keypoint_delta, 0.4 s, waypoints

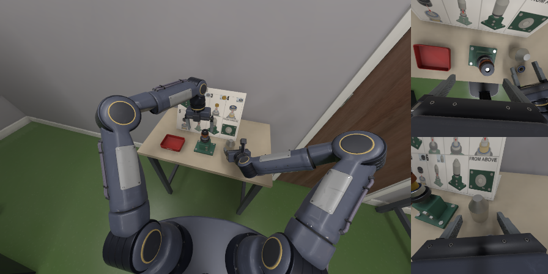R 155 626 465, -9 56 83, 99 0 11, 80. L -28 505 508, 5 100 -7, 97 -6 -23, 110. Base. Head 7 48. Camera 691, 0 75 66, 100 0 0

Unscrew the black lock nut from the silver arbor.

R500500500500500500500500500 L530497504481509490498494541 B500500500
